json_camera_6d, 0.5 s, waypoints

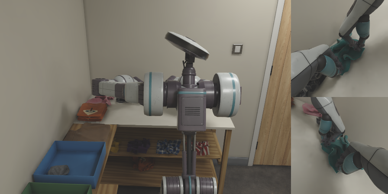R 122 41 2360, -1 90 43, -61 -35 71, 0, tips 20 54 153, 32 62 155, 5 57 152. L -8 44 2354, 1 91 42, -31 41 -86, 0, tips 20 -54 153, 31 -62 155, 6 -59 153. Base. Camera 1815, 0 -91 -41
{"right": {"position": [0.122, 0.041, 2.360], "rotation": [-0.792, 0.255, -0.554, -0.610, -0.349, 0.711], "gripper": 0.000, "thumb": [0.020, 0.054, 0.153], "index": [0.032, 0.062, 0.155], "middle": [0.005, 0.057, 0.152]}, "left": {"position": [-0.008, 0.044, 2.354], "rotation": [0.950, 0.120, -0.289, -0.313, 0.407, -0.858], "gripper": 0.000, "thumb": [0.020, -0.054, 0.153], "index": [0.031, -0.062, 0.155], "middle": [0.006, -0.059, 0.153]}, "base": [0.000, 0.000, 0.000]}

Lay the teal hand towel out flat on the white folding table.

{"right": {"position": [0.146, 0.054, 2.339], "rotation": [-0.767, 0.269, -0.582, -0.641, -0.333, 0.691], "gripper": 0.000, "thumb": [0.026, 0.085, 0.138], "index": [0.028, 0.039, 0.144], "middle": [0.007, 0.049, 0.148]}, "left": {"position": [-0.007, 0.057, 2.334], "rotation": [0.917, 0.152, -0.369, -0.398, 0.389, -0.830], "gripper": 0.000, "thumb": [0.025, -0.085, 0.138], "index": [0.028, -0.039, 0.144], "middle": [0.007, -0.052, 0.149]}, "base": [0.000, 0.000, 0.000]}
